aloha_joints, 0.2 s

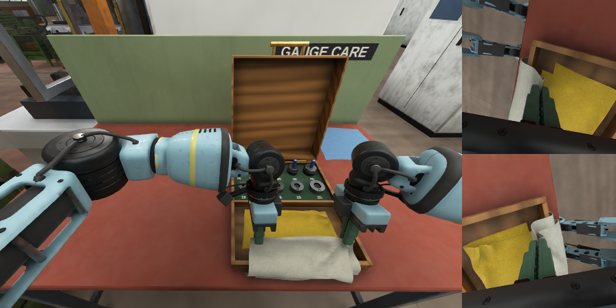R joints 95 61 -79 118 -82 101 -31, 356 -287 83, -34 0 -94, -94 1 34, 2. L joints 109 2 -96 89 -72 84 -5, 358 -69 81, -35 -1 -94, 94 1 -35, 3. Torso joints 446. Base. Head 0 41. Camera 175 0 518, 75 0 -66, 0 -100 0
[1.904, 0.042, -1.682, 1.554, -1.262, 1.473, -0.082, 0.02, 1.650, 1.058, -1.378, 2.060, -1.437, 1.762, -0.543, 0.02, 0.446, 0.000, 0.000, 0.000, -0.001, 0.720]

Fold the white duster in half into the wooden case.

[1.886, 0.035, -1.693, 1.509, -1.276, 1.470, -0.120, 0.04, 1.635, 1.036, -1.387, 2.014, -1.465, 1.750, -0.571, 0.01, 0.446, 0.000, 0.000, 0.000, 0.001, 0.720]
